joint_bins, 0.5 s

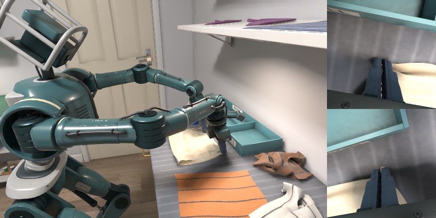R joints 90 16 -96 57 86 -75 42, 636 -109 16, 21 2 -98, 0 -100 -2, 3. L joints 94 11 -103 60 91 -73 50, 614 63 17, 21 -1 -98, 1 -100 1, 4. Torso joints 269. Base. Camera 345 -774 498, 9 92 -39, 99 -13 -7

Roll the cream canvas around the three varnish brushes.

134 134 130 142 126 124 136 13 133 134 130 141 127 125 135 13 128 128 128 128
